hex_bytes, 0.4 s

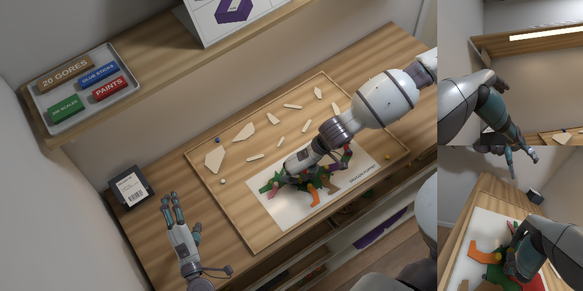R 63 1377 745, -1 100 0, -99 -1 -11, 3, tips 24 41 133, 27 73 136, 9 54 85. L -298 1231 583, -9 40 91, 42 85 -33, 119, tips 22 14 152, 30 -130 154, 6 -130 154. Base. Camera 1402, -13 83 55, 99 16 0

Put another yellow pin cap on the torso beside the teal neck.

801801825800800800FF38047F18087FD80D80A800800800800800800800800800000800800800800800800800800800800800800
